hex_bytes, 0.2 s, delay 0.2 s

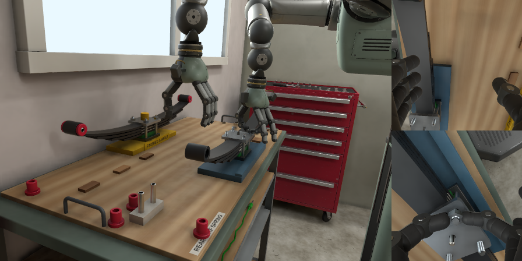R 189 240 906, -4 100 0, 61 2 -79, 12, tips 0 -17 129, 23 82 143, 0 13 131, -23 82 143. L -13 154 717, 0 100 -1, -91 1 41, 93, tips 0 56 145, 23 -54 147, 0 -54 147, -23 -54 147. Base. Camera 343, 1 26 97, 100 -5 0

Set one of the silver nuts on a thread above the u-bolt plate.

80080080080B806872E5C8007C381680080080080084081A800800800800800800800800800428800800800800800800800800800800800800800800800
